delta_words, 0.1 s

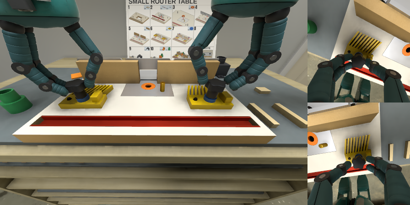R 119 80 176, 0 100 0, 99 0 -12, 35, tips 0 -26 145, 12 25 147, -12 26 147. L -149 91 177, -1 100 0, 93 1 37, 26, tips 0 22 145, 12 -22 147, -12 -20 146. Base. Head 0 38. Camera 178, 0 62 79, 100 0 0

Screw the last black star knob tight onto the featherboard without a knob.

R left 1 near 1 ccw 30 close 1t500500500i500500500m500500500 L away 1 cw 27 close 15t500475489i500521493m500520493 B500500500
